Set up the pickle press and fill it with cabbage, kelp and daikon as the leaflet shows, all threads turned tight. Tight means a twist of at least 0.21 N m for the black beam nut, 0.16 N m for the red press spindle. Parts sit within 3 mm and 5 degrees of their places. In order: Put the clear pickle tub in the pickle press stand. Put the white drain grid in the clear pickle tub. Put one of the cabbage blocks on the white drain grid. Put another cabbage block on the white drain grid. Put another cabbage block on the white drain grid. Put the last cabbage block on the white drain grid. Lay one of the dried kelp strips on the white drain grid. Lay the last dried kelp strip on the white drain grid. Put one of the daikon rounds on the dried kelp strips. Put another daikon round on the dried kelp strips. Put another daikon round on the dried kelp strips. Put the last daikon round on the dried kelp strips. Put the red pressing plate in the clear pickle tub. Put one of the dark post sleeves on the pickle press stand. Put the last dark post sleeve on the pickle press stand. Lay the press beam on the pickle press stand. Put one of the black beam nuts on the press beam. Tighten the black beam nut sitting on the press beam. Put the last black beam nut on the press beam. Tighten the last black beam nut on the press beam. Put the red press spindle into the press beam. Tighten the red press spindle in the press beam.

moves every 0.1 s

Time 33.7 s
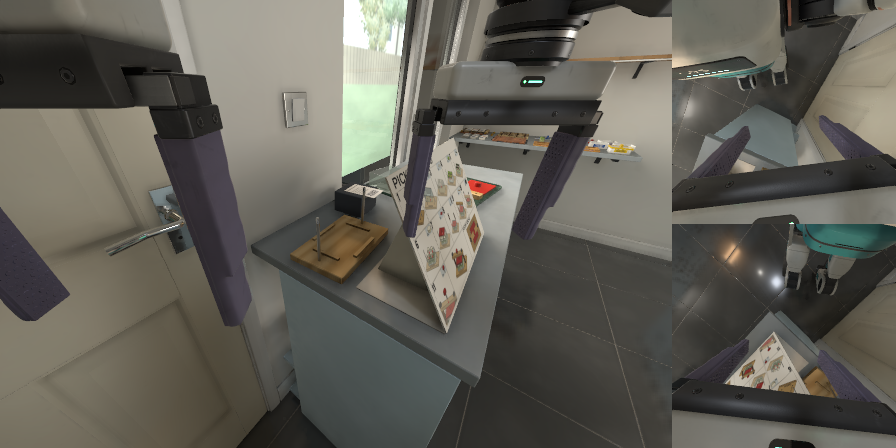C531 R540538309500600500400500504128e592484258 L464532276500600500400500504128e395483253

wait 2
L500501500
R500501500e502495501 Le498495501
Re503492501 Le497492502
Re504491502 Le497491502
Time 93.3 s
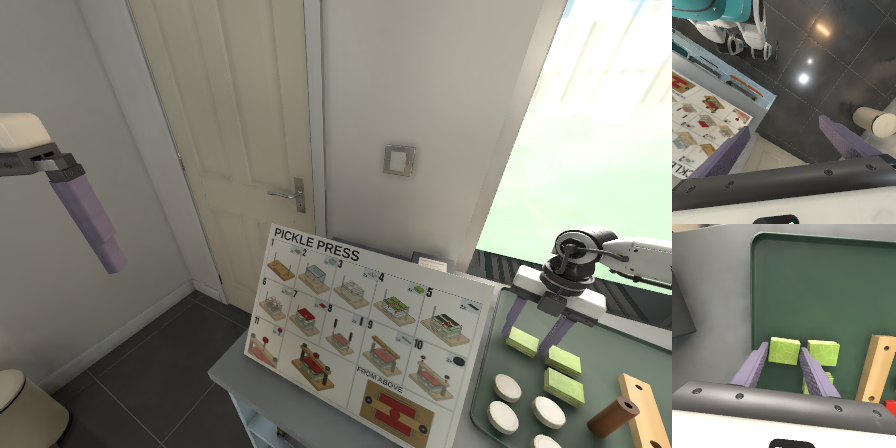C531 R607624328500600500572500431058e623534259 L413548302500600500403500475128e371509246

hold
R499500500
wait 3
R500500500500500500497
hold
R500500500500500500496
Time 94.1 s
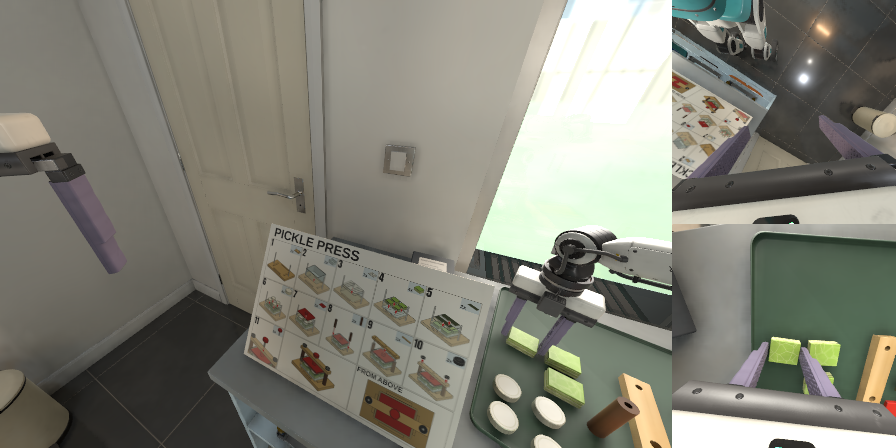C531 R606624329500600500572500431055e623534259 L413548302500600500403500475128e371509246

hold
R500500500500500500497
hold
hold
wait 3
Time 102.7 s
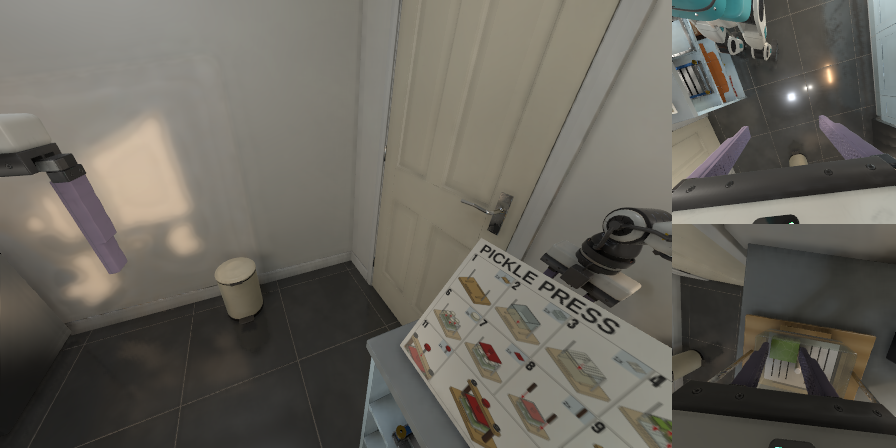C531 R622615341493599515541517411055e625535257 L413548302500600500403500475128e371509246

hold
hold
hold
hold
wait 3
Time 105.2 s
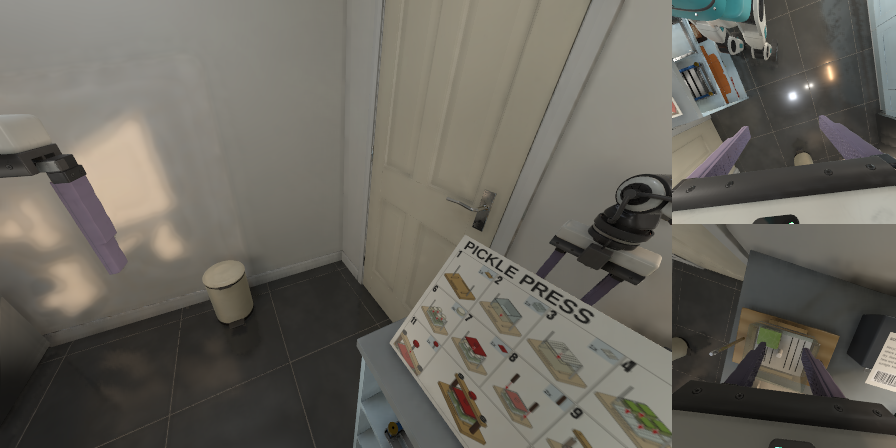C531 R621602338495599511557511418066e625529256 L413548302500600500403500475128e371509246

B500500446
R501500500 L501500500 B500500438
L501500500 B500500432
R501500499 B500500428
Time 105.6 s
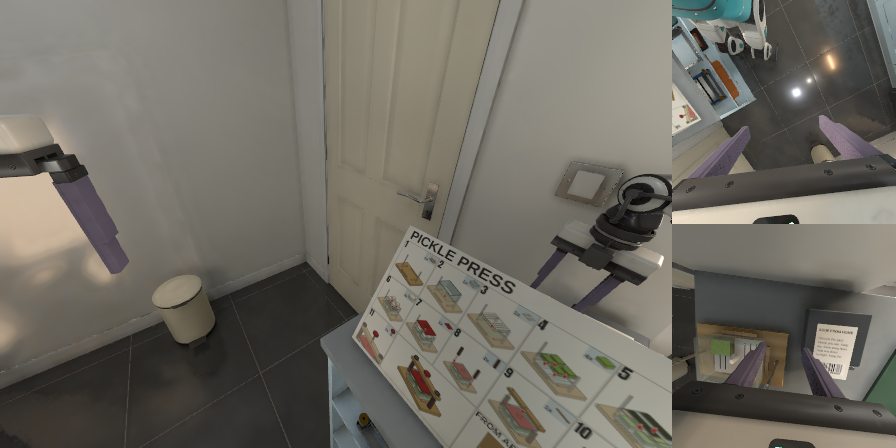C531 R621602338495599511557512418066e625529256 L413548302500600500403500475128e371509247

B500500425
B500500423
B500500424
B500500427
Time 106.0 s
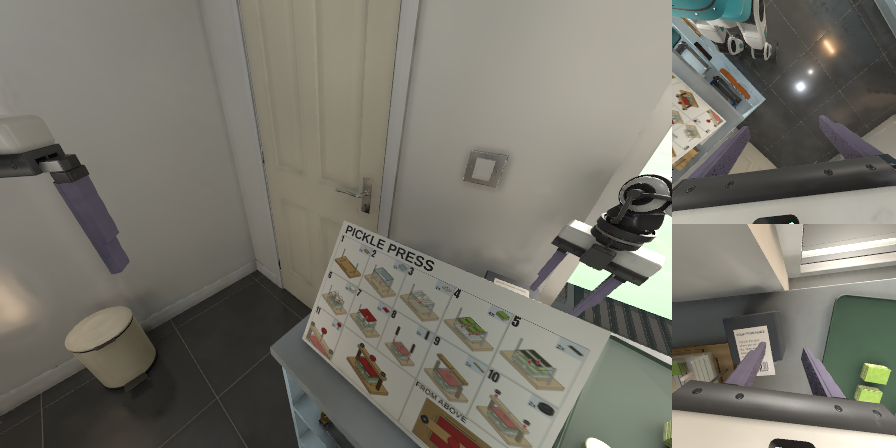C531 R621602338495599511557512418066e625529256 L413548302500600500403500475128e371509247

B500500432
B500500438
B500500445
R499500500 B500500454
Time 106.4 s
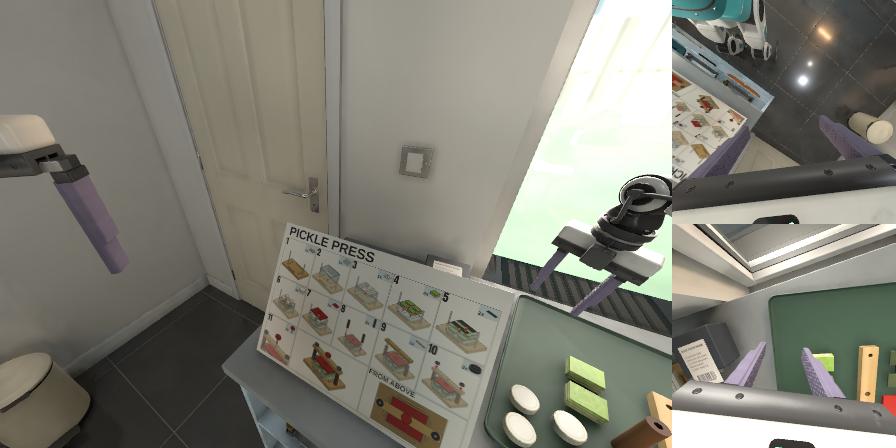C531 R621602338495599511557512418066e625529256 L413548302500600500403500475128e371509247

R499500501 B500500465
R499500501 B500500476
L499500499 B500500487
R498500501
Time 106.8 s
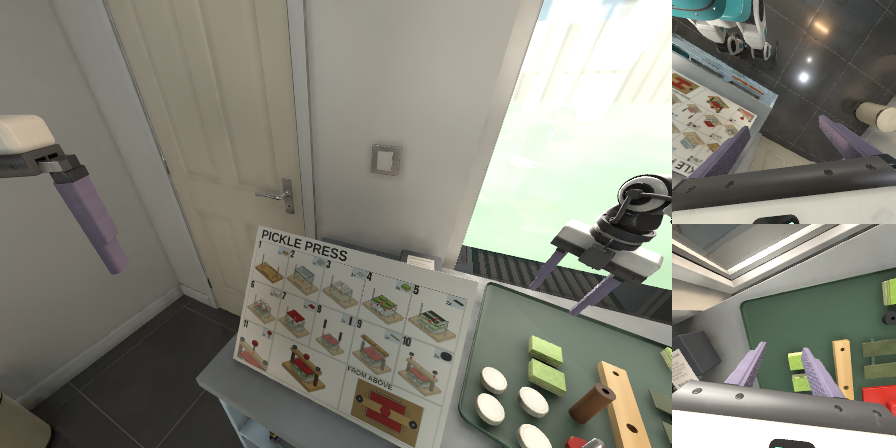C531 R621602338495599511557512418066e624529256 L413548302500600500403500475128e371509247

hold
L499500500
R501500500
hold
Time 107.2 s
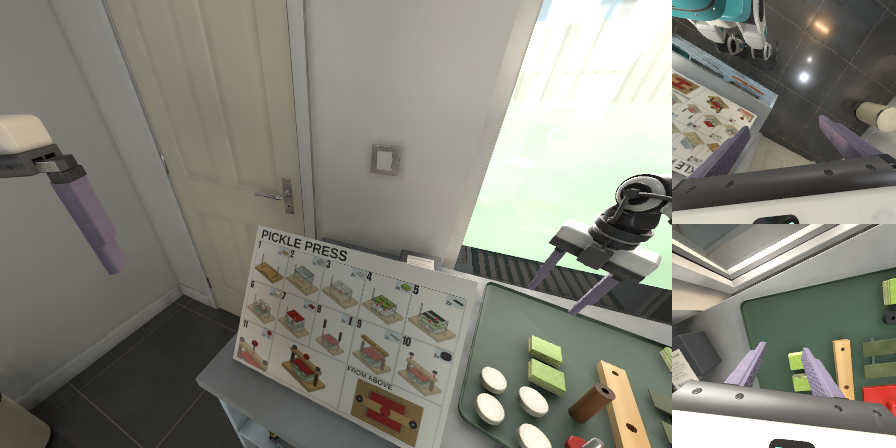C531 R621602339495599511557512418066e624529257 L413548302500600500403500475128e371509246

hold
hold
R498506495499497499500
R496512488498493498500
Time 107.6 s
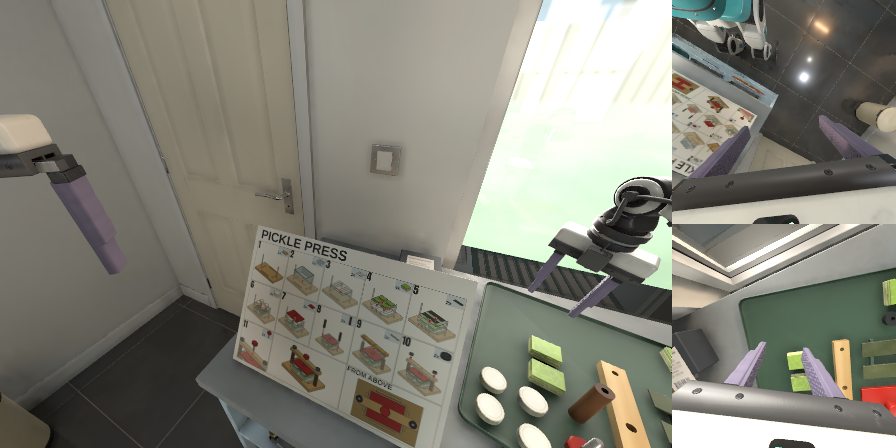C531 R620603337496599509559510420066e625529256 L413548302500600500403500475128e371509246

R494520481497489498500
R493525477496486497500
R492526475496485497500
R493524476496486497500
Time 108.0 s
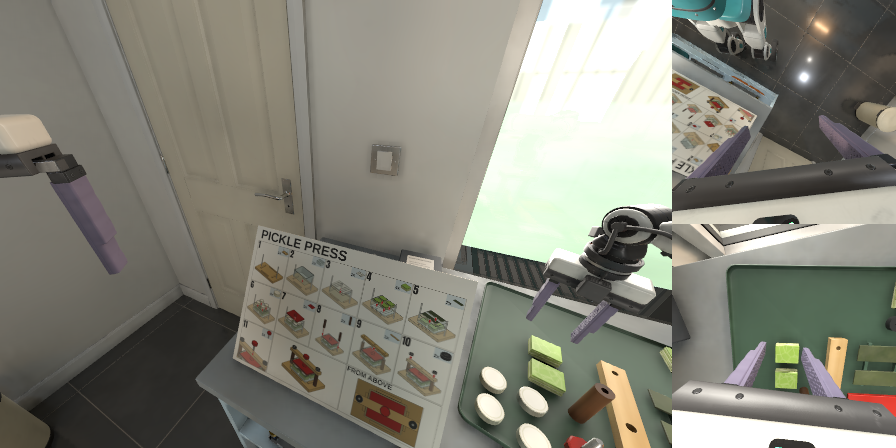C531 R617614327499600503575503434066e627532252 L413548302500600500403500475128e371509246

R494519482496489498500
R496512489497493499500
R498506494
R500502498500499500500
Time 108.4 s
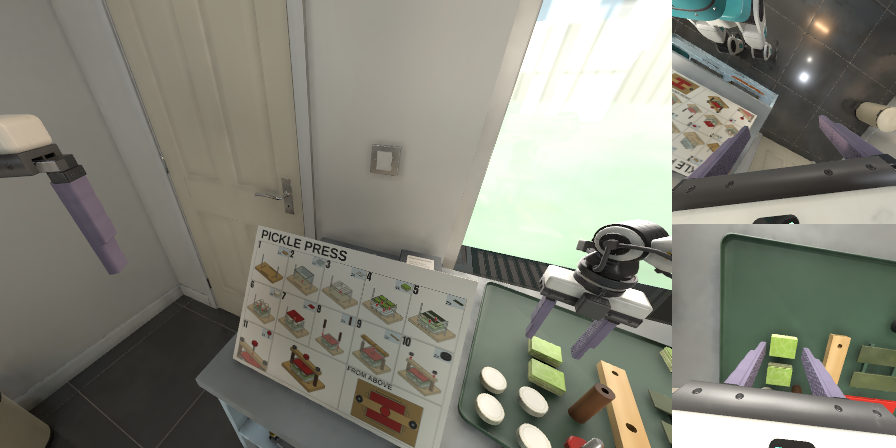C531 R615618323500600500581500441066e628534251 L413548302500600500403500475128e371509246

R500500500
hold
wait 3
R499504500
R498508500
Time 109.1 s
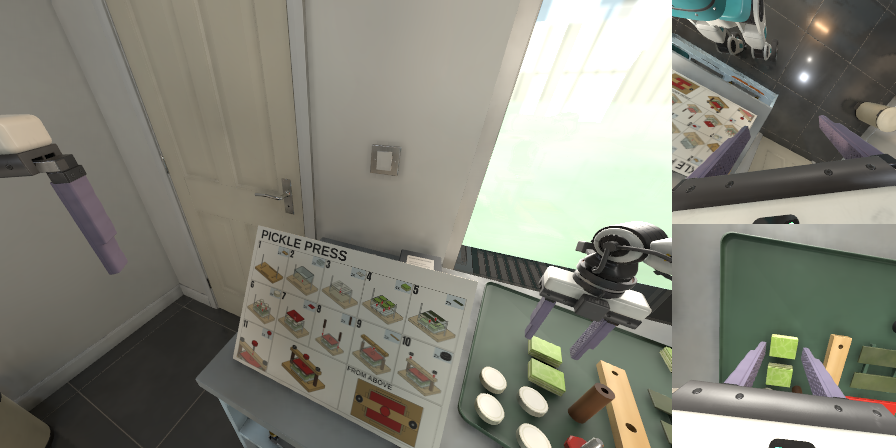C531 R615620323500600500581500441066e628534251 L413548302500600500403500475128e371509246

R499511500
R500511500
R500510500
R500507501
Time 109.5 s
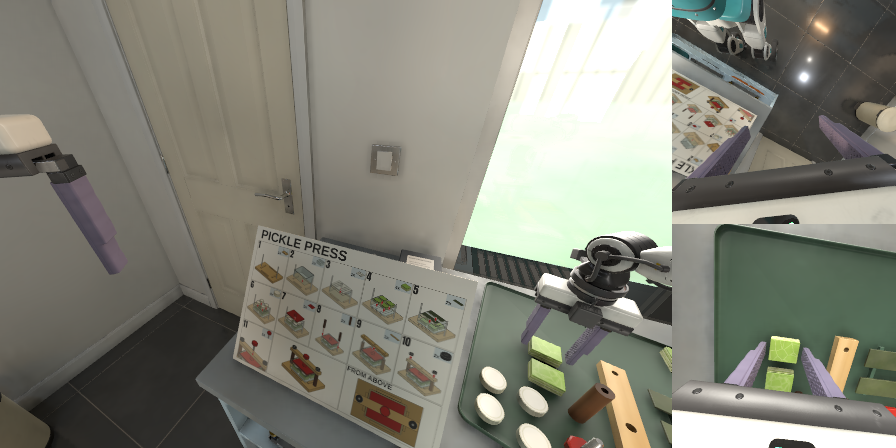C531 R615624323500600500581500441066e628535252 L413548302500600500403500475128e371509246

R500504500
hold
hold
hold
R500500501500500500497
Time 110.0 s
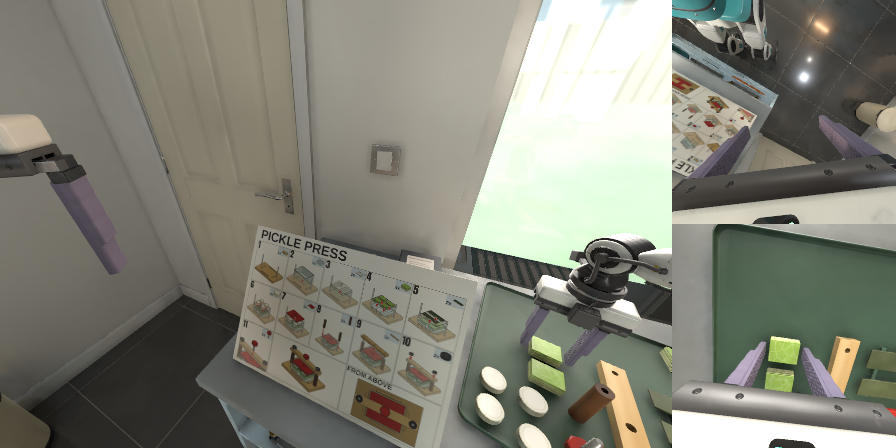C531 R615625323500600500581500441066e628536252 L413548302500600500403500475128e371509246

R500500501500500500496
R499500500
hold
R500500500500500500497
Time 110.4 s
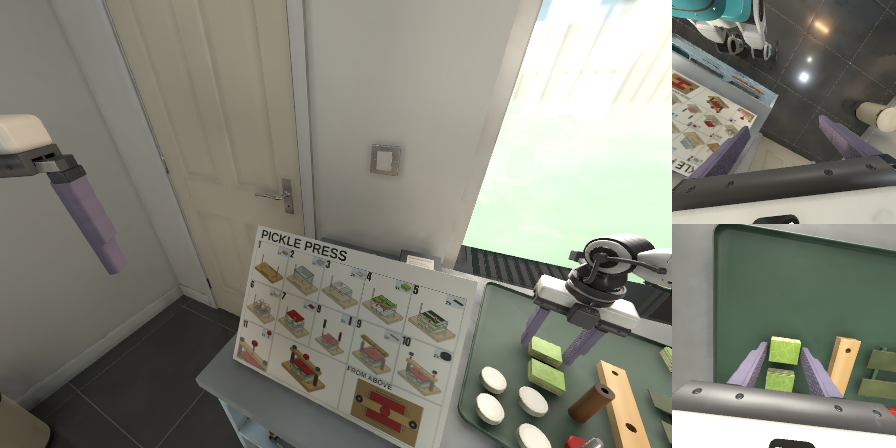C531 R615625323500600500581500441059e628536252 L413548302500600500403500475128e371509246

hold
R500500500500500500497
hold
R500500500500500500497
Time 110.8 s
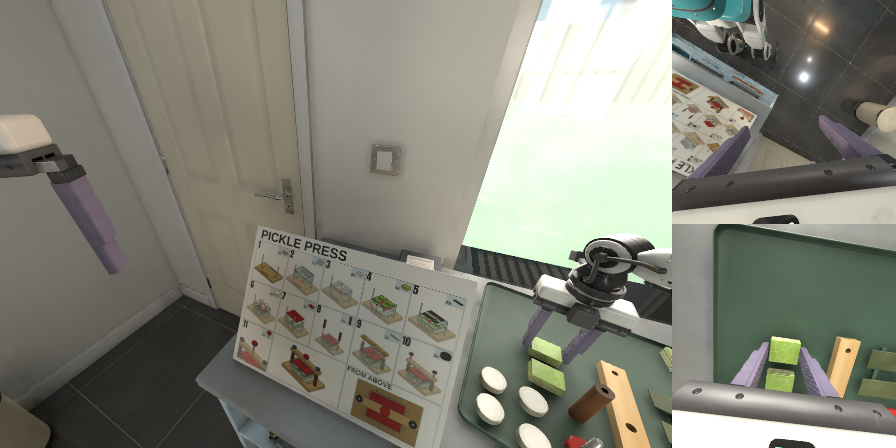C531 R615625323500600500581500441054e628536252 L413548302500600500403500475128e371509246

hold
R500500500500500500497
hold
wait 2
R500489502500502500500
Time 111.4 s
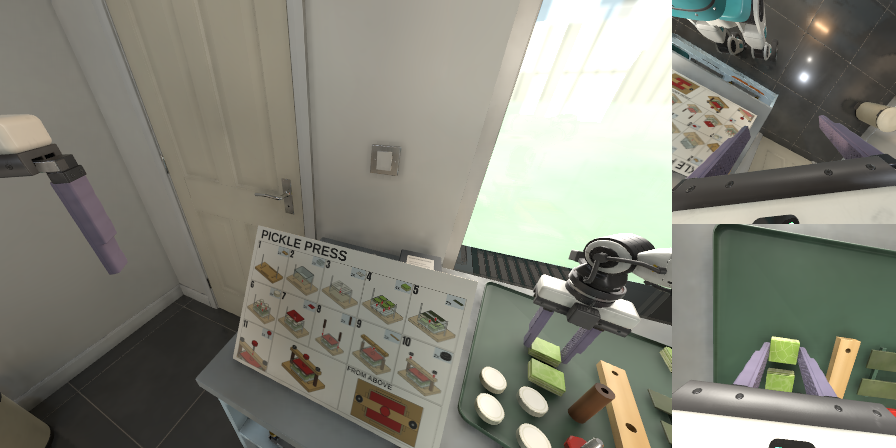C531 R615625323500600500581500441052e628536252 L413548302500600500403500475128e371509246

R499476505499504500500
R498465511499506500500e494486509
R497459517499508499500
R496456522499509499500
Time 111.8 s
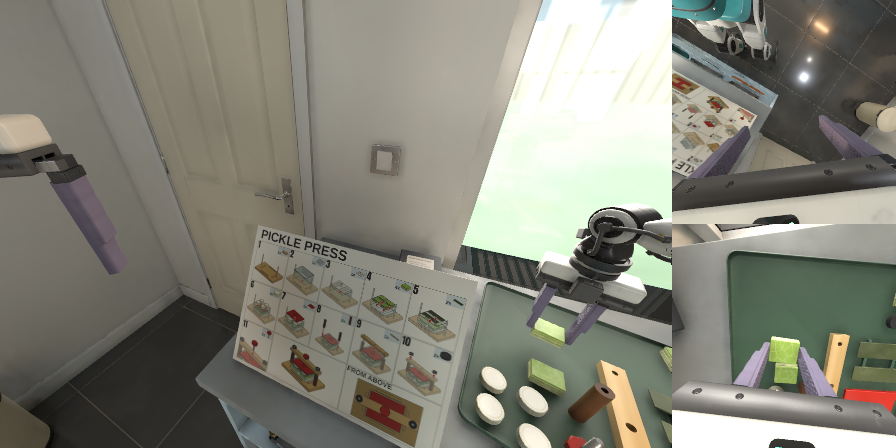C531 R614611328501600499575499434052e625530255 L413548302500600500403500475128e371509246

R495456524498509499500
R495458524498508499500
R495461522499508499500
R497470517499506499500
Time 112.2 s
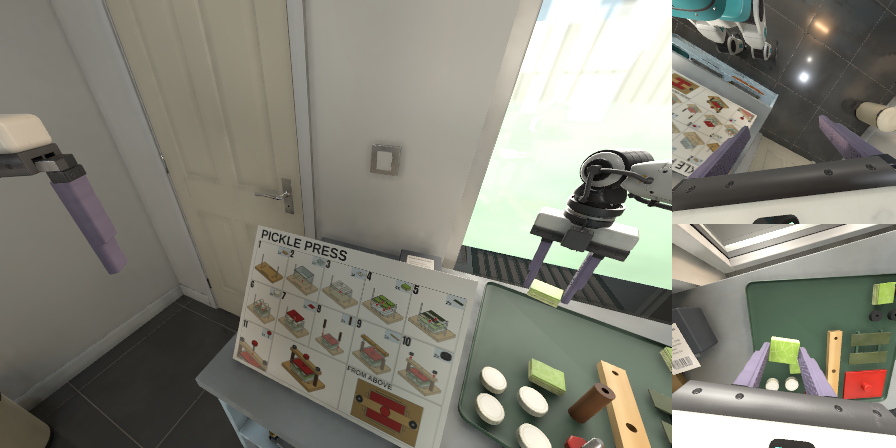C531 R612592338501600497566496425052e617524265 L413548302500600500403500475128e371509246

R498480511500504499500
R499490506500502499500
hold
hold
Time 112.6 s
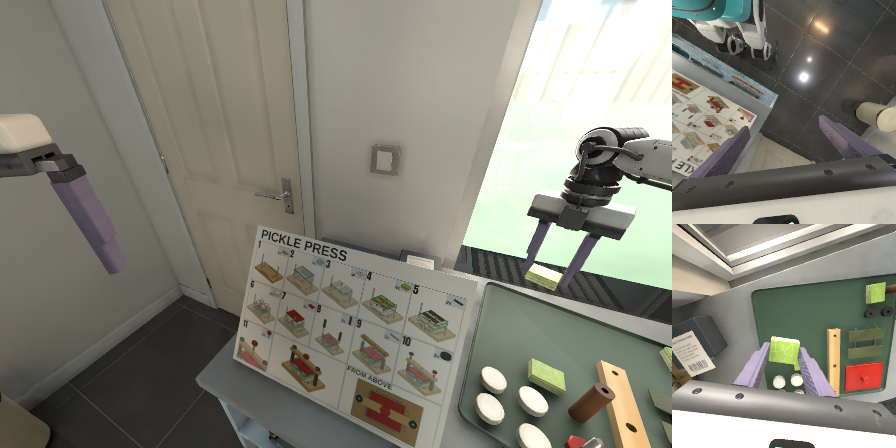C531 R612586341502600496563495422052e613522269 L413548302500600500403500475128e371509246

hold
hold
B500500501
B500500507
B500500518
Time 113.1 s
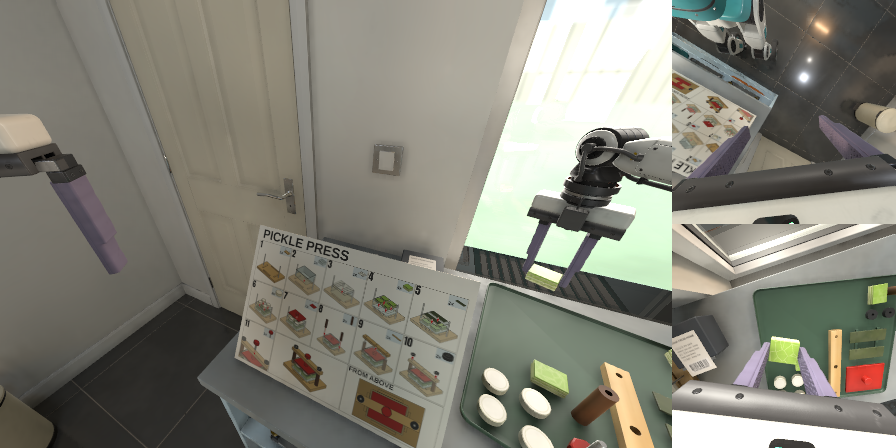C531 R612587341502600496563496422052e614522268 L413548302500600500403500475128e371509247

B500500532
R498499501 L499500499 B500500545
L498500499 B500500555
B500500563
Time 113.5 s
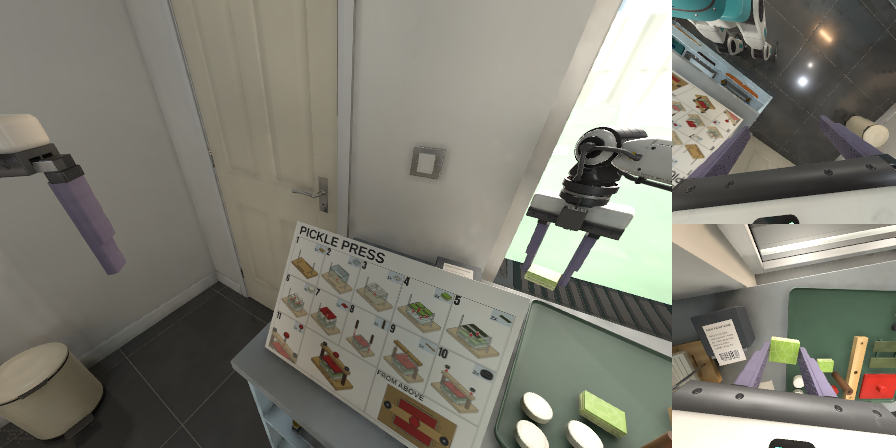C531 R611587341502600496563495422052e615522266 L413548301500600500403500475128e371510249

R499500500 B500500569
B500500573
B500500574
B500500572
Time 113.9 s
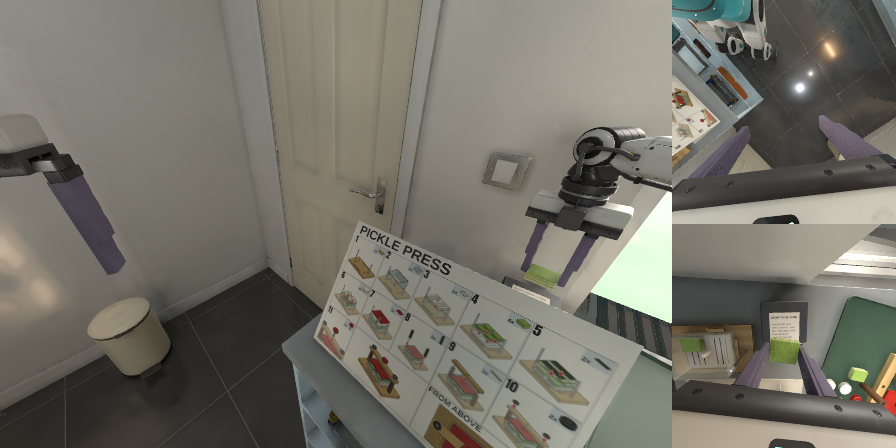C531 R611587341502600496563495422052e615522266 L413548301500600500403500475128e372510250

B500500568
B500500562
B500500554
R501500500 B500500544
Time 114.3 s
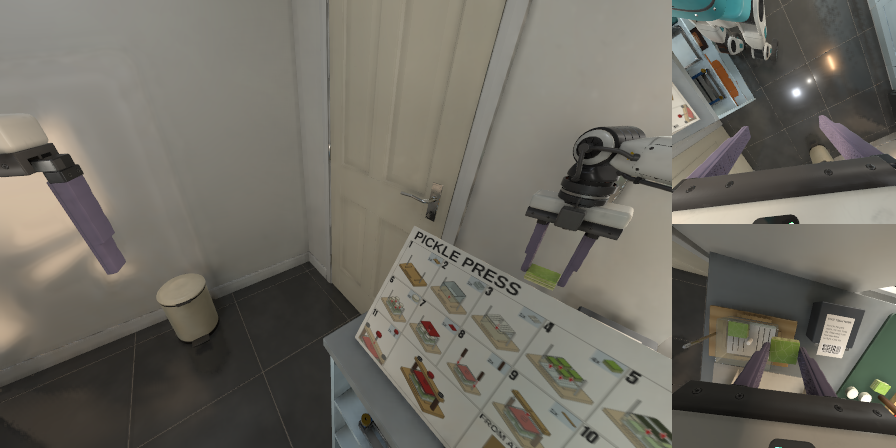C531 R611587341502600496563495422052e614522267 L413548301500600500403500475128e371510248

L501500500 B500500532
R502500499 B500500518
B500500506
L501500501
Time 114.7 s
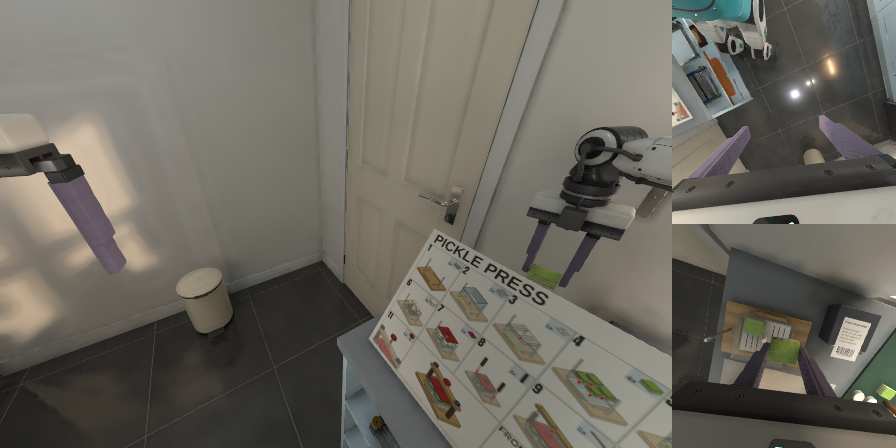C531 R612587341502600496563495422052e613522269 L413548301500600500403500475128e370510246

L501500501
R500500500
hold
hold
R499508502500502500500
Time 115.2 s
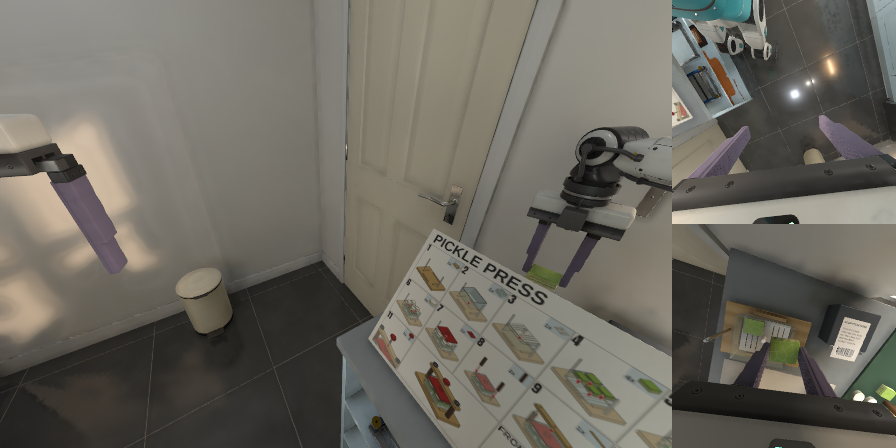C531 R612587341502600496563495422052e614522269 L413548302500600500403500475128e371509246

R497517505499504499500
R496524507499505499500
R496528509499506499500
R497524507499505499500
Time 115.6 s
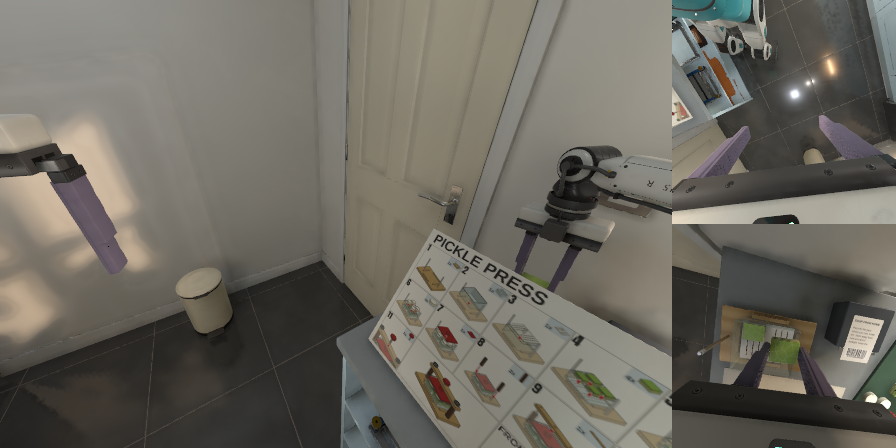C531 R610596344503600494557493418052e611526273 L413548302500600500403500475128e371509246

R497516505500504499500
R498508502
hold
hold
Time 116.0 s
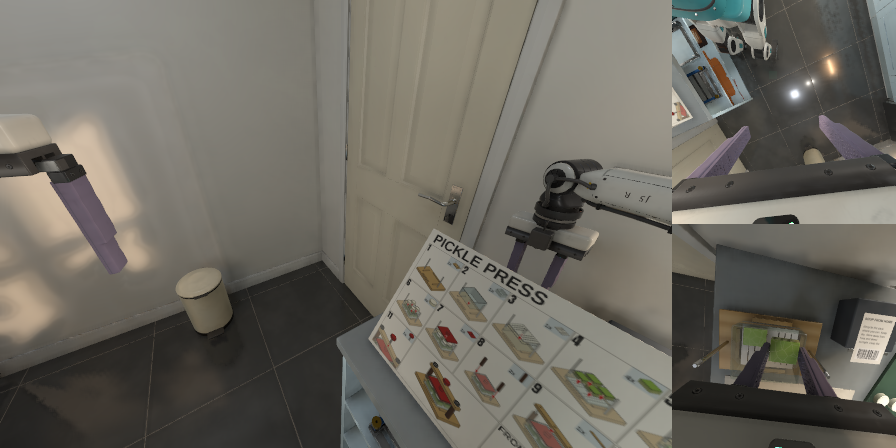C531 R609601345504600494554493416052e610528274 L413548302500600500403500475128e371509246

hold
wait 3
R500501501
R500504501500499500500
R500508500
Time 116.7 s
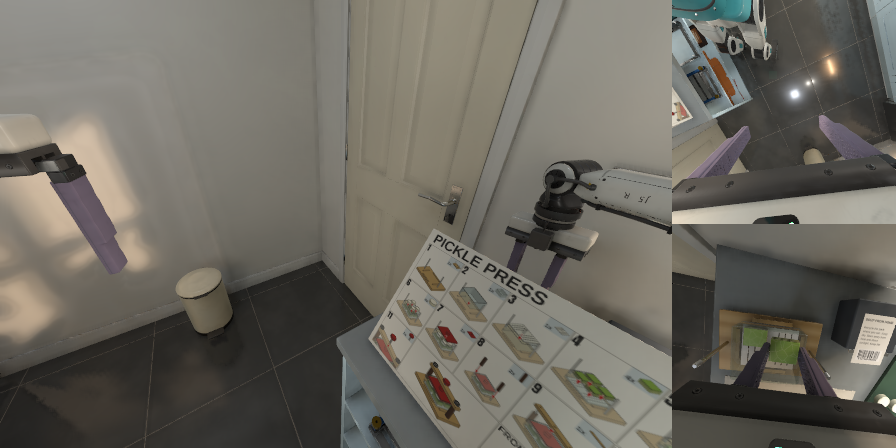C531 R609602345504600494554493416052e610529274 L413548302500600500403500475128e371509246

R501511499
R501515499
R500518499
R500522499
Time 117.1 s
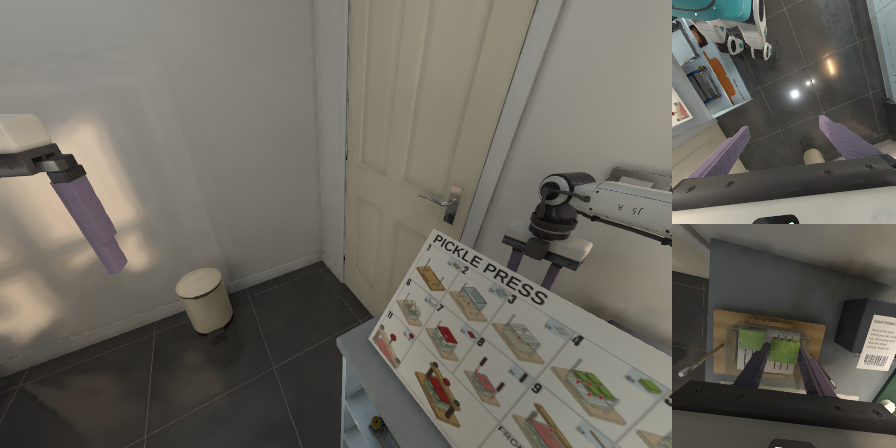C531 R610608345504600494555493417052e610531274 L413548302500600500403500475128e371509246

R501524499
R501520499
R501513499
R500506499
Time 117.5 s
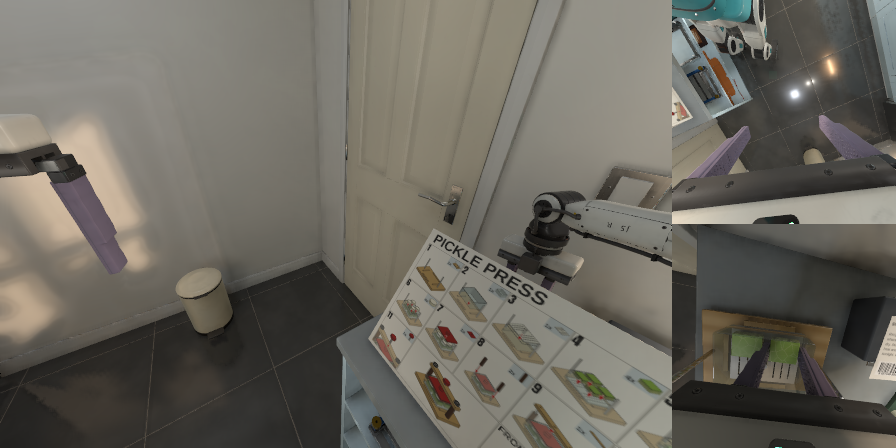C531 R610616344504600494555493417052e610535275 L413548302500600500403500475128e371509246

R500502500500500500504
hold
hold
hold
